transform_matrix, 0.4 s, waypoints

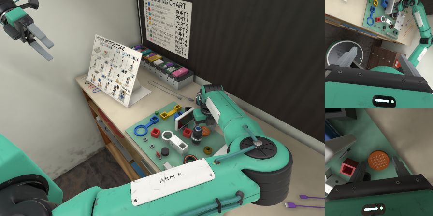R 664 -351 30, 0 0 -100, 66 -75 0, 70. L 405 145 406, 13 -64 -76, -17 -77 62, 110. Camera 132 -470 651, 62 40 -68, 52 -85 -3
right matrix: 0.750 0.661 -0.001 0.664 0.661 -0.750 -0.002 -0.351 -0.002 0.001 -1.000 0.030; gripper: 0.070
left matrix: 0.976 -0.173 0.129 0.405 -0.051 -0.766 -0.641 0.145 0.209 0.620 -0.756 0.406; gripper: 0.110

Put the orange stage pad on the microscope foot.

right matrix: 0.750 0.661 -0.002 0.665 0.661 -0.750 -0.002 -0.351 -0.003 0.001 -1.000 0.026; gripper: 0.032
left matrix: 0.976 -0.173 0.129 0.405 -0.051 -0.765 -0.642 0.145 0.210 0.620 -0.756 0.406
